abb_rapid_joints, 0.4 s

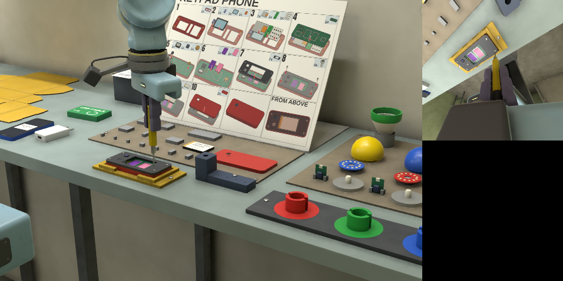R joints 24 20 -2 128 -9 38 -13, 401 -161 104, -1 0 -100, -40 -92 0, 12. Torso joints 525. Base. Camera -332 -830 421, 76 56 -34, 59 -81 -2
MoveAbsJ [23.6,20.0,-1.9,127.9,-8.7,38.0,-12.8], vmax, fine, tool0;
g_MoveTo 11.6;
Set_torso [525.0];
Set_base [0.0,0.0,0.0];

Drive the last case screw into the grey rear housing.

MoveAbsJ [35.2,19.9,11.3,128.8,-16.7,37.7,-57.0], vmax, fine, tool0;
g_MoveTo 0.0;
